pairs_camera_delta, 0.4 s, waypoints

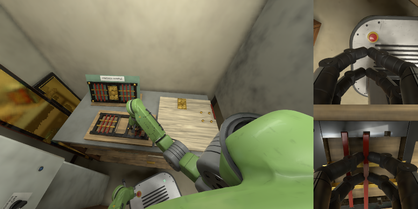R -140 170 744, -11 63 77, -99 -13 -3, 1, tips 19 -8 145, 18 9 146, -18 9 146, -18 -9 146. L -194 656 763, 0 64 77, 92 -29 24, 0, tips 18 9 146, 18 -4 146, -18 -6 146, -18 7 146. Base. Head -22 50. Camera 1498, 0 -64 -77

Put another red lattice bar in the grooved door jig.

R: position x=-3 y=+6 z=+2 rotation rx=-0.8 ry=+4.5 rz=-3.8 grip=-1 thumb thumb_x=+0 thumb_y=+26 thumb_z=-16 index index_x=+0 index_y=-38 index_z=-26 middle middle_x=+0 middle_y=-36 middle_z=-25 ring ring_x=+0 ring_y=+38 ring_z=-27 | L: position x=+0 y=+0 z=+0 thumb thumb_x=+0 thumb_y=-2 thumb_z=-1 index index_x=+0 index_y=+3 index_z=-2 middle middle_x=+0 middle_y=+4 middle_z=-1 ring ring_x=+0 ring_y=-4 ring_z=-1 | base forward=+0 left=+0 turn_left=+0.0
